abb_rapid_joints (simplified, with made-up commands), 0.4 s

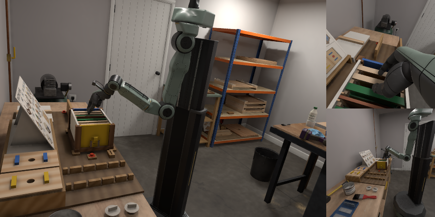R joints 42 0 120 -31 -90 80, 375 -396 189, 37 -20 -91, -53 -84 -3, 17, tips 20 30 149, 21 80 151, 8 54 76, -14 52 67. Torso joints 826. Base. Camera 1266 690 679, -81 -51 -29, -57 81 15
MoveAbsJ [42.2,-0.1,120.2,-30.8,-89.9,80.4], v10, fine, tool0;
g_MoveTo 17.4;
Set_thumb [20.3,30.3,149.2];
Set_index [21.0,79.7,150.8];
Set_middle [8.3,53.9,75.9];
Set_ring [-14.2,51.8,67.3];
Set_torso [826.1];
Set_base [0.0,0.0,0.0];

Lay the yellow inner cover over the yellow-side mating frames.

MoveAbsJ [42.2,1.3,122.6,-30.9,-93.2,78.5], v60, fine, tool0;
g_MoveTo 11.3;
Set_thumb [20.2,34.2,148.3];
Set_index [21.1,78.0,150.6];
Set_middle [8.3,52.3,84.1];
Set_ring [-13.7,49.6,75.0];
Set_base [-0.2,0.0,0.0];
